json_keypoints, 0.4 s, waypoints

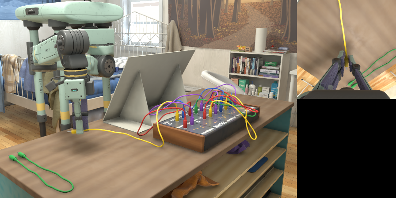R 653 -443 79, 2 1 -100, 71 -71 0, 11. Base. Camera 1338 -927 368, -64 73 -24, 76 65 0
{"arm": {"points": [651.2, -443.9, 199.3, 642.3, -431.7, 79.2, 664.2, -453.7, 79.4]}, "base": [0.0, 0.0, 0.000]}

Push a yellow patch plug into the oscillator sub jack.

{"arm": {"points": [665.1, -422.3, 253.2, 669.8, -408.7, 133.1, 674.3, -437.8, 133.6]}, "base": [-0.2, 0.2, 0.000]}
